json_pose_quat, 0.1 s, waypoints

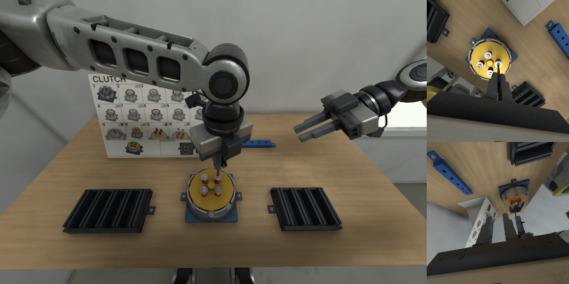R 390 -230 1051, 0 77 -64, -100 0 0, 22. L 315 -15 1020, 0 0 -100, 49 -87 0, 4. Base. Head 0 47. Camera 119 0 1306, 68 0 -73, 0 -100 0
{"right": {"position": [0.390, -0.230, 1.051], "rotation": [0.300, -0.642, 0.640, 0.298], "gripper": 0.022}, "left": {"position": [0.315, -0.015, 1.020], "rotation": [0.001, 0.968, 0.252, 0.001], "gripper": 0.004}, "base": [0.000, 0.000, 0.000], "head": [0.002, 0.820]}

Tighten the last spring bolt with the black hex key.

{"right": {"rotation": [0.300, -0.644, 0.639, 0.295]}, "left": {"position": [0.315, -0.012, 1.016], "rotation": [0.001, 1.000, 0.011, 0.000], "gripper": 0.000}, "head": [0.007, 0.818]}
